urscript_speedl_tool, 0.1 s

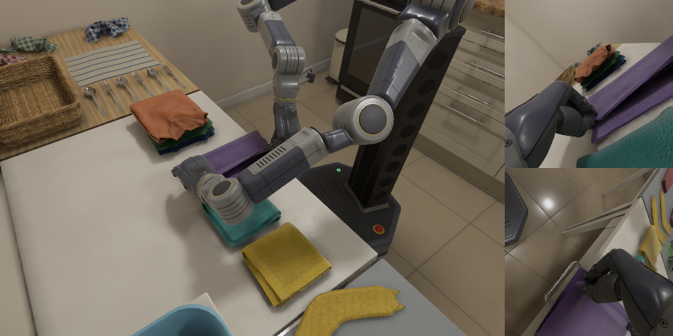R 60 608 685, -46 88 12, 53 37 -76, 0, tips 16 38 125, 21 53 126, 5 51 126, -13 48 122, -28 49 110. L -142 609 553, -28 89 36, 47 46 -75, 0, tips 13 -41 123, 22 -49 125, 4 -47 126, -12 -47 122, -27 -83 110. Base. Camera 1415, 0 71 70, 100 0 0

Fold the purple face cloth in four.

speedl(in_tool([0.000, 0.000, 0.000, 0.00, 0.00, 0.00]), a=5) # right
rq_move(255) # right
set_thumb([-0.023, -0.121, 0.113]) # right
set_index([0.009, 0.100, 0.060]) # right
set_middle([-0.001, 0.074, 0.032]) # right
set_ring([-0.002, 0.045, 0.004]) # right
set_little([-0.011, 0.042, 0.001]) # right
speedl(in_tool([0.000, 0.000, 0.000, 0.00, 0.00, 0.00]), a=5) # left
rq_move(255) # left
set_thumb([-0.020, 0.110, 0.090]) # left
set_index([0.009, -0.098, 0.067]) # left
set_middle([-0.007, -0.078, 0.022]) # left
set_ring([-0.010, -0.053, 0.001]) # left
set_little([0.000, 0.030, 0.000]) # left
set_base([0.000, 0.000, 0.00])
